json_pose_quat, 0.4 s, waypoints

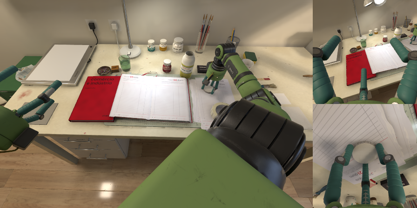R 298 -636 25, 0 0 -100, 80 60 0, 52. L 455 -21 367, 53 -84 -7, -78 -52 33, 102. Camera 104 -51 605, 43 -41 -80, -69 -73 0
{"right": {"position": [0.298, -0.636, 0.025], "rotation": [0.001, 0.445, 0.896, 0.002], "gripper": 0.052}, "left": {"position": [0.455, -0.021, 0.367], "rotation": [0.425, 0.691, -0.239, 0.533], "gripper": 0.102}}

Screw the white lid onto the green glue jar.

{"right": {"position": [0.328, -0.637, 0.119], "rotation": [0.001, 0.444, 0.896, 0.001], "gripper": 0.043}}
